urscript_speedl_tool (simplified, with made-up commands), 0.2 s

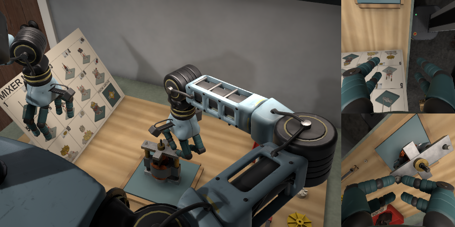R 22 638 613, 0 100 0, -53 0 85, 9, tips 19 -12 109, 19 13 109, -19 13 109, -19 -13 109. L -314 565 654, 1 100 0, -39 1 -92, 74, tips 18 45 131, 19 -45 131, -19 -45 131, -19 45 131. Base. Camera 780, -1 64 77, 100 1 0

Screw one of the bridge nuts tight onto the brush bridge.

right: speedl(in_tool([0.001, -0.002, 0.000, 0.00, 0.00, 0.00]), a=5)
right: rq_move(231)
right: set_thumb([0.000, -0.005, 0.000])
right: set_index([0.000, 0.000, 0.000])
right: set_middle([0.000, 0.000, 0.000])
right: set_ring([0.000, 0.000, 0.000])
left: speedl(in_tool([0.000, 0.000, 0.000, 0.00, 0.00, 0.00]), a=5)
left: rq_move(85)
left: set_thumb([0.000, 0.000, 0.000])
left: set_index([0.000, 0.000, 0.000])
left: set_middle([0.000, 0.000, 0.000])
left: set_ring([0.000, 0.000, 0.000])
set_base([0.000, 0.000, 0.00])
